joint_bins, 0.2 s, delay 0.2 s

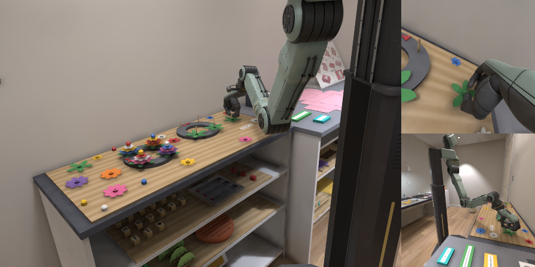R joints 80 28 87 10 -79 -15, 246 -645 29, 0 0 -100, 45 -89 0, 7, tips 22 38 129, 24 75 131, 8 52 89, -13 49 80. Torso joints 575. Base. Camera 324 800 514, 6 -93 -37, -100 -4 -6

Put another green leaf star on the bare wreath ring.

128 128 127 128 129 128 16 128 128 128 128 128 128 128 128 128 128 128 128 128 128 128 128
